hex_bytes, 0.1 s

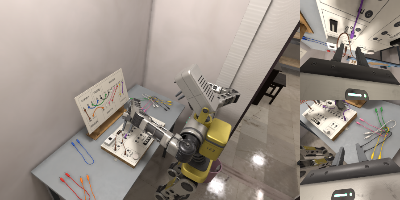R 350 941 1214, -71 66 -26, -34 0 94, 36. L -49 1024 877, -24 77 -59, 92 -1 -38, 36. Base. Camera 1960, 8 63 77, 99 -12 0

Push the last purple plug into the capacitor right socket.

800800800800800800ACF81780181B800800800AB5800800800
